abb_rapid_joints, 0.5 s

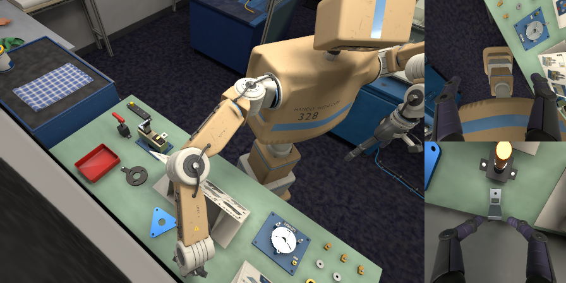R joints 89 62 -123 62 -59 15 51, 356 -587 97, 0 0 -100, 73 68 0, 43, tips 0 -30 145, 0 30 146. L joints 140 0 -99 102 -68 46 -73, 281 38 416, 0 0 -100, 0 -100 0, 126, tips 0 75 146, 0 -74 147. Torso joints 659. Base. Camera 450 -601 1004, -51 26 -82, 37 93 6
T_ROB_R: MoveAbsJ [89.2,62.0,-123.2,62.2,-58.8,14.6,51.4], vmax, fine, tool0;
T_ROB_R: g_MoveTo 43.4;
T_ROB_R: Set_thumb [0.0,-30.2,145.5];
T_ROB_R: Set_index [0.0,29.8,146.4];
T_ROB_L: MoveAbsJ [139.7,0.3,-99.0,102.3,-68.1,46.3,-72.8], vmax, fine, tool0;
T_ROB_L: g_MoveTo 126.1;
T_ROB_L: Set_thumb [0.0,74.6,146.0];
T_ROB_L: Set_index [0.0,-74.1,146.5];
Set_torso [658.9];
Set_base [0.0,0.0,0.0];

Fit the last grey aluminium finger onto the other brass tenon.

T_ROB_R: MoveAbsJ [78.9,57.7,-122.1,54.8,-50.7,17.2,52.1], vmax, fine, tool0;
T_ROB_R: g_MoveTo 43.3;
T_ROB_R: Set_thumb [0.0,-30.3,145.4];
T_ROB_R: Set_index [0.0,29.9,146.4];
Set_base [0.1,0.0,0.0];
